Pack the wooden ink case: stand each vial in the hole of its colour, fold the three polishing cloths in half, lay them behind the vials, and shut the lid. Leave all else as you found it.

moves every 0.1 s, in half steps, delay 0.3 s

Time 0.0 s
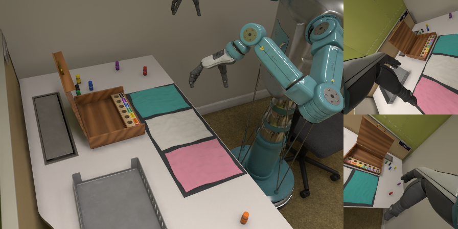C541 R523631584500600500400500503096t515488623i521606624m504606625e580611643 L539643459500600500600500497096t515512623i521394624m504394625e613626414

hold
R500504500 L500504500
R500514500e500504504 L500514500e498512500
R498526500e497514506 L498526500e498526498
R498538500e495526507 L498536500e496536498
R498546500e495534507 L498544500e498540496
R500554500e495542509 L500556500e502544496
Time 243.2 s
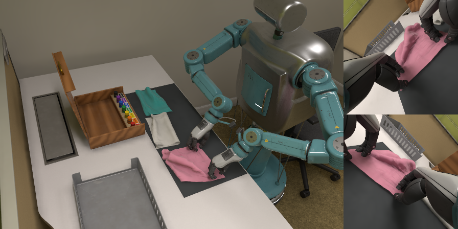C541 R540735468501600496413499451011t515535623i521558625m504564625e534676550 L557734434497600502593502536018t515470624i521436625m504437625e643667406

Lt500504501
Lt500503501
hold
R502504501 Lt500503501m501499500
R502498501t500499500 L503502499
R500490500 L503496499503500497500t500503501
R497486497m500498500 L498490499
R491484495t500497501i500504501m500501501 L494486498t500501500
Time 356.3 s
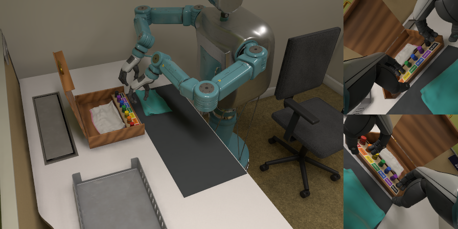C541 R460712557503600505417505444032t515523624i521570626m504570625e468661641 L474712522506600500596495528032t515477624i521430625m504429625e540666470

R515542513 L513540511
R506538506 L505536504
R502530501 L502530501
R502522501 L500522500
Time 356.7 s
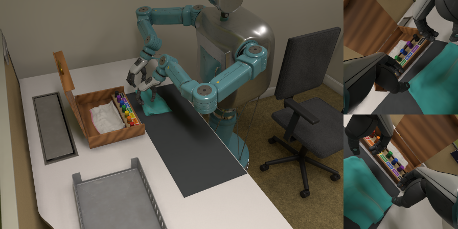C541 R467719563503600505417506444032t515523624i521570626m504570625e470664646 L481720528507600499596494528032t515477624i521430625m504429625e540670472

R500512500 L500512500
hold
hold
hold
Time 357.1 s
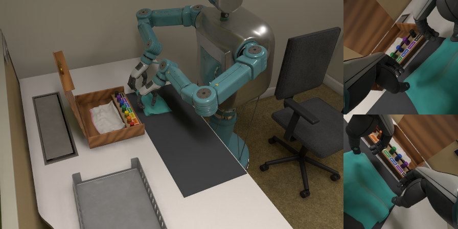C541 R468725564504600505417506444032t515523624i521570626m504570625e471668647 L481725528507600499596494528032t515477624i521430625m504429625e540674473

R500512500 L498510499
R501522498 L498522499500502500500
R501530498 L500528500
R500528500 L500528500
R500526500502500501500 L500526500
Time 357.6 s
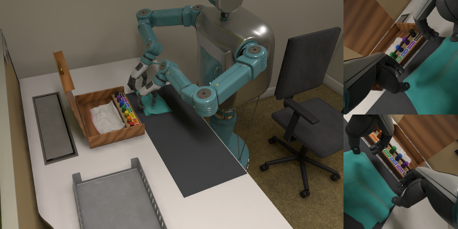C541 R468726564504600505417506444032t515523624i521570626m504570625e471669647 L481726528507600499596494528032t515477624i521430625m504429625e541674473

R502520501 L498520499e499504502
R500510500 L498510499
hold
R500500500
